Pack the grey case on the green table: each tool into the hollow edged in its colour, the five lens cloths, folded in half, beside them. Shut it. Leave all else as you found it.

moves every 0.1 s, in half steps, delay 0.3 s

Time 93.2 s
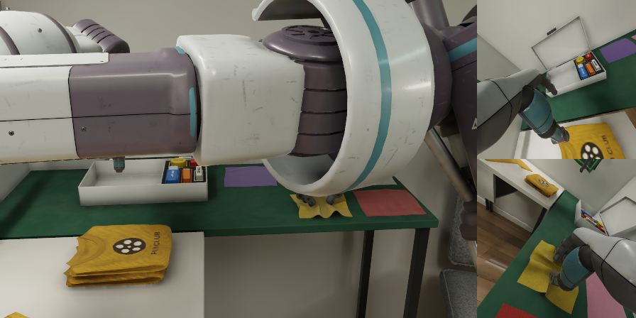C520 R553623521499600500400499496030t523539650i530585653m506595653e692557514 L437577481500600500532500405065t520500653i530385654m509444578e404522347

R502502501t499496501i500500501
R502498501
R503490500t500497501
R500482500t500493501i500503500
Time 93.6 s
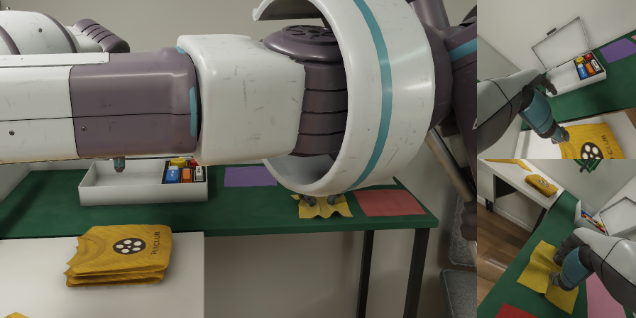C520 R553623521499600500400499497033t522535652i530586654m506592654e692556514 L437577481500600500532500405065t520500653i530385654m509444578e404522347

R500476500t500490501i500507500m500503500
R500474500t500488500i500510500m500507500
R500476500t500488500i500511500m500510500
R498482499t500491500i500508500m500508500
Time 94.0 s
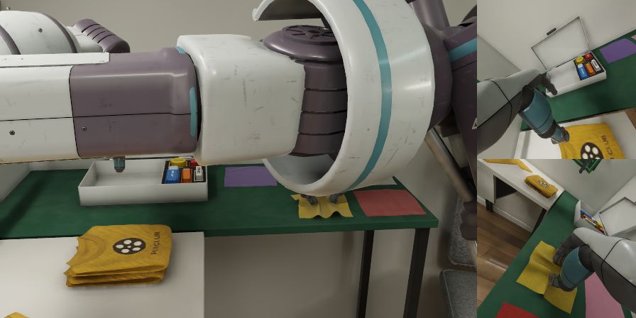C520 R553620521499600500400499497038t522530653i530587654m506589654e692555514 L437577481500600500532500405065t520500653i530385654m509444578e404522347

Rm500505500
R500498500
hold
hold
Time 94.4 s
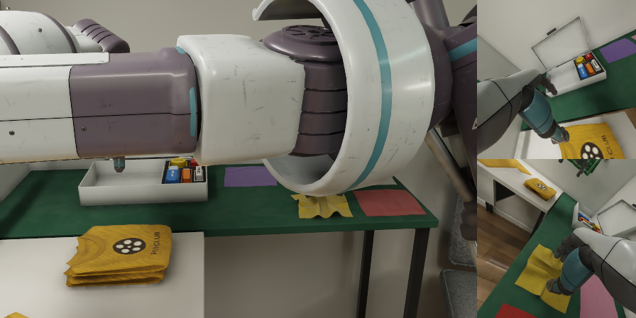C520 R553616520500600500400500497062t521517653i530599654m506599655e692554514 L437577481500600500532500405065t520500653i530385654m509444578e404522347

R500500500
Lt499501500i500499500m500500501
Lt500504500i500496501m500506514
Lt501509500i500493501m498491549
Lt502509499i500488499m497456570
Lt502509498i500493499m497425558
Lt501506499m499433527
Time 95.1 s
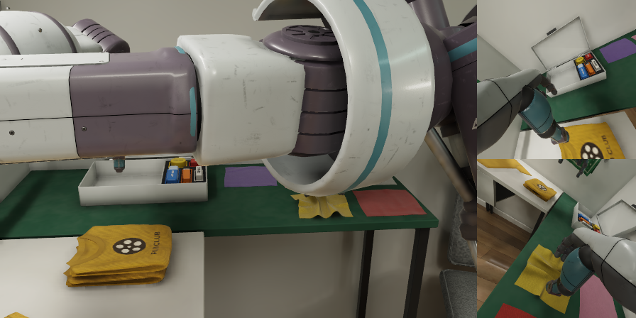C520 R553616521500600500400500497064t521516653i530600654m506600655e692554514 L437577481500600500532500405067t520503653i530382655m509449587e404522347

Li500498500
Lm500487499
Rt500502500m500499500 Lt500499500m500498499
Rt500505500i500496500m500496500 L505502504t500496501i500507501m500504500
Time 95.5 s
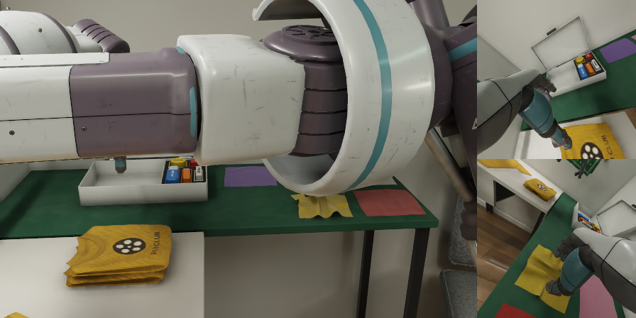C520 R553616521500600500400500497064t521516653i530600654m506600655e692554514 L437577481500600500532500405119t522514652i530374654m506377656e404522347

R502500501500504500500t500509500i500493500m500493500 L512504507500502500500t500493502i500510501m500508500
R505498504500508500500t500511500i500490500m500490500 L524506512500506500500t500491501i500511500m500510500
R506498505500510500500t500511500i500489500m500489500 L534508516500510500500t499489501i500510500m500511500
R506496505500512500500t500510500i500489500m500489500 L546512523500512500500t499489500i500510500m500511500
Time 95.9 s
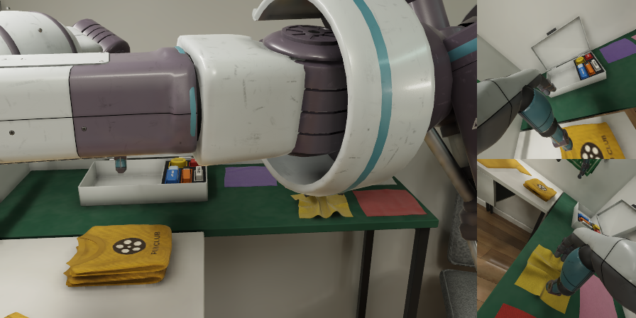C520 R553616520500600500400500497059t522519653i530598654m506598655e692554514 L437577482500600500532500405117t522512652i530376655m506373655e404522349

R508496506500516500500t500501500i500496500m500497500 L555514528500514500500t500489500i500510500m500511500
R511496509500520500500t500506498i500496499m500497499 L561516533500516500500t500490500i500510500m500511500
R511496509500520500500t499500500i500499500m500498500 L565516534500518500500t500490500i500510500m500511500e488492563
R510496506500520500500t500503500i500497500m500495500 L567518535500518500500t500490500i500510500m500511500e489490566
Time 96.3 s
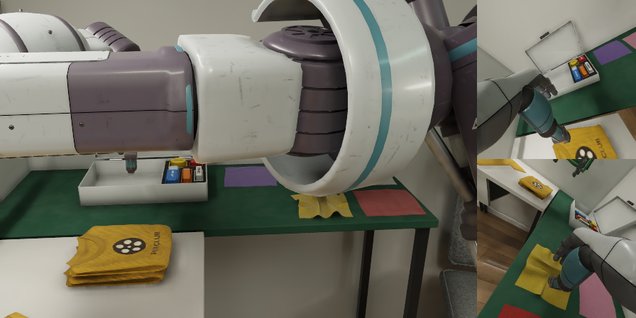C520 R554615521500600500400500505033t522531653i530585654m506585655e694553513 L445579485500600500525500403089t521498654i530390655m506387655e402522356

R510496506500520500500t500502501 L565516534501518498500t500491500i500510500m500511500e493490567
R510498506501520498500t500502500i500499500m500499500e509490495 L565518534500518497500t500491500i500511500m500511500e492498572
R510496506501520498500t501511498i500493499m500497499 L565516534500518500500t500491500i500511500m500511500e496500573
R509494508502520501500t500501500i500500501m500499500 L567516535500518500500t500491500i500511500m500511500e496502573
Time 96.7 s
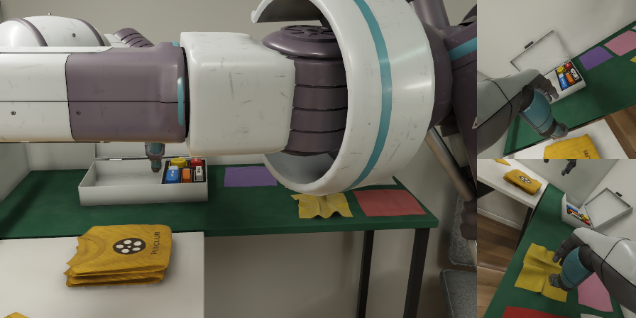C520 R557614523500600499402500521027t521534653i530582654m506581654e697552511 L460583493499600500511500401061t521485654i530404655m506403655e400520370

R511498509500520500500t500501500i500501500 L567520535501516498500t500490500m500506500e499500572
R511496509500520500500t499496501i500502501 L567516535501516498500t500489500i500505500m500506500
R510496506500520500500 L567516533500518500500t500499499i500503499m500502499
R509496505500520500500i500499500 L565516534500518500500t501493498i500507498m500505499
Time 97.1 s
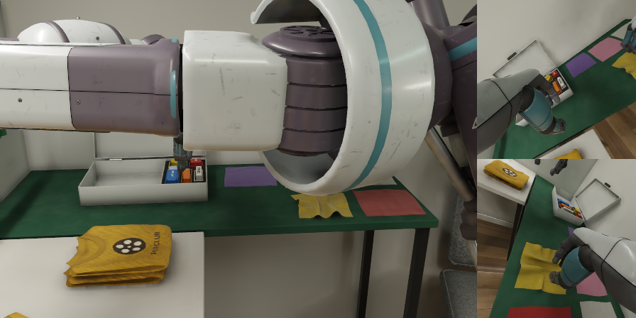C520 R559614525500600500406500533020t522539653i530580654m506579654e698551510 L472586500499600500500500400039t521475654i530416655m506415655e400520386

R510496506500520500500 L565518534501518498500t500498500i500501500m500502500
R509496508501520498500 L565518534501518498500t500496500e515502575
R509496508501520498500 L565516534501518498500t499498501i500497501
R508498506500520500500 L567516535500518500500t500494499i500503499m500502499
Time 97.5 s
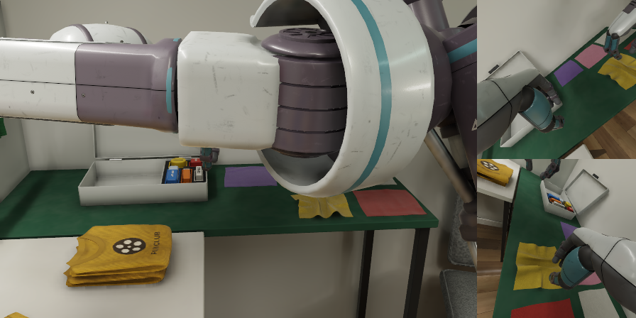C520 R561613526500600499412500547023t521536653i530580655m506580654e699551509 L486589507499600500488500401026t522467653i530423654m506420654e401522402

R509500505500520500500 L567518535500518500500t500499500i500499500m500499500
R508498506500520500500 L565518534501520498500m500499500e523508569
R508498506500520500500 L564520533501522498500e524504567
R506496505501520498500 L564524533501516498500
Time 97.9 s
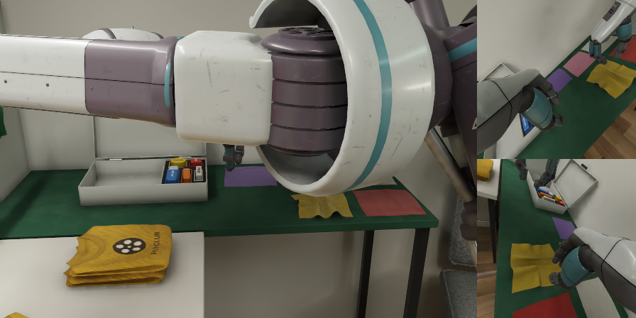C520 R563612528500600500420500561023t521536653i530580654m506580654e700551508 L502593515499600500473499404021t522463653i530422654m506421654e405523418

R507500504501520498500 L564528533
R505496507502520501500 L564526533
R506500505500520500500 L561532530e537524568
R507500511500520500500 L561536530e538522566
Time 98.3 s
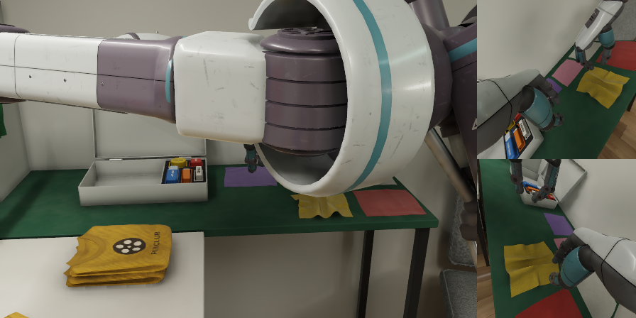C520 R564612529500600500429500570023t521536653i530580654m506580654e699552509 L513598521500600500463500407024t521464653i530420655m506420654e411525433

R509502518500520500500 L561538530
R509508521501520498500 L558540528
R503514518501520498500 L553540527
R498520512500514500500 L544542519502502501500
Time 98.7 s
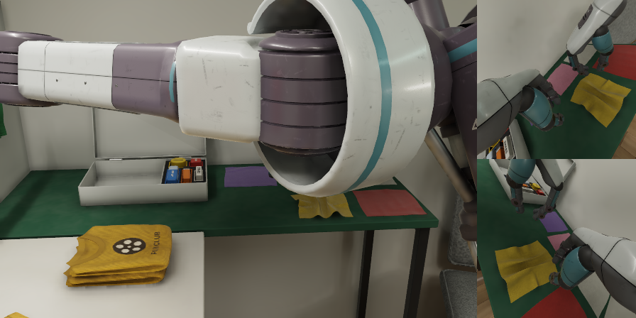C520 R566612531499600500441500581023t521536653i530580654m506580654e698554509 L528605529500600500463500407024t521464653i530420655m506420654e419530447

R498526506500506500500 L532542511
R497526503 L520536504e514522514
R499522502 L512528502
R500512500 L507516501
